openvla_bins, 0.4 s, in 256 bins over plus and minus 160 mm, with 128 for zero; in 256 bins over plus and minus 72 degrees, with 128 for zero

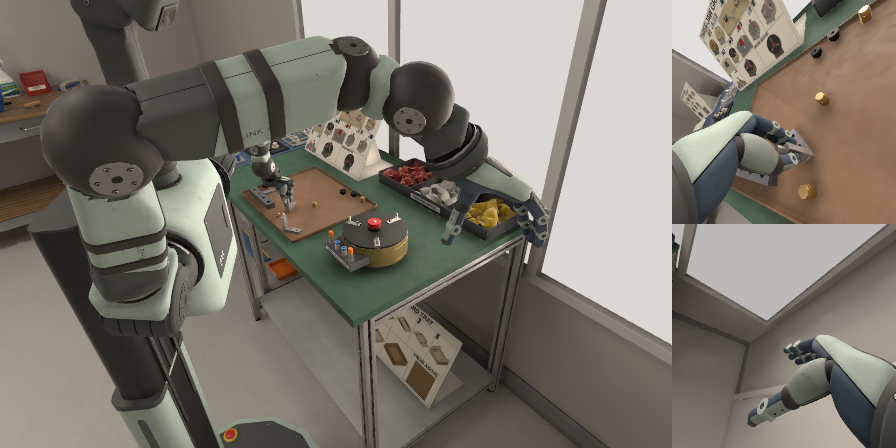R 186 12 516, 7 84 54, 100 -9 1, 81, tips 13 -10 103, 18 89 104, 3 89 105, -11 90 102. L -170 -79 1459, 8 84 54, -27 54 -80, 8, tips 13 -29 104, 20 -49 105, 6 -50 105, -8 -34 50. Base. Camera 762, -7 -84 -54

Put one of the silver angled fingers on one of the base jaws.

128 128 128 128 128 128 255 128 128 128 128 128 128 128 128 128 128 128 128 127 120 122 128 128 128 0 128 128 128 128 128 128 128 128 128 128 127 127 128 128 128
